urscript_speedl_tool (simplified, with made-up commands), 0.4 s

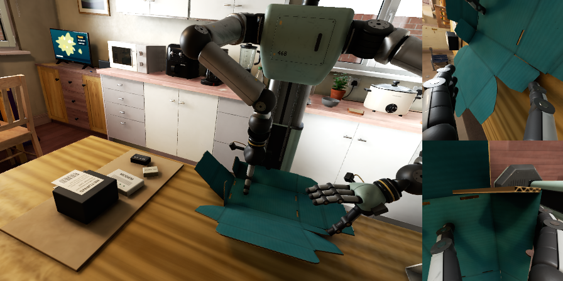R 195 469 696, 4 99 11, 31 -12 94, 126, tips 0 -81 143, 23 77 145, 0 78 144, -23 79 144. L 350 408 455, -81 58 1, 58 81 0, 126, tips 0 77 144, 23 -74 147, 0 -73 147, -23 -74 147. Base. Camera 1313, 4 43 90, 100 -9 0

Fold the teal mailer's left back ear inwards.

right: speedl(in_tool([0.000, 0.000, 0.000, 0.00, 0.00, 0.00]), a=5)
right: rq_move(0)
right: set_thumb([0.000, 0.000, 0.000])
right: set_index([0.000, 0.000, 0.000])
right: set_middle([0.000, 0.000, 0.000])
right: set_ring([0.000, 0.000, 0.000])
left: speedl(in_tool([-0.031, -0.005, 0.017, -0.01, 0.04, 0.02]), a=5)
left: rq_move(0)
left: set_thumb([0.000, -0.005, 0.000])
left: set_index([0.000, 0.000, 0.000])
left: set_middle([0.000, 0.000, 0.000])
left: set_ring([0.000, 0.000, 0.000])
set_base([0.000, 0.000, 0.000])
